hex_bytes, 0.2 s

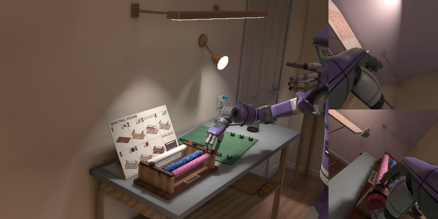R 264 700 1584, -21 95 -24, -61 -32 -73, 57, tips 15 11 124, 24 84 125, 7 82 126, -10 40 66. L 423 216 1137, -98 0 19, 18 -28 94, 96, tips 15 12 123, 21 -106 124, 4 -106 125, -13 -107 122. Base. Camera 805, 1 30 95, 100 -4 0

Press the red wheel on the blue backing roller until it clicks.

76681777E80F6EE7A46AF8008008008017DE7F7800800800800800800800800800800800800000800800800800800800800800800800800800800800800
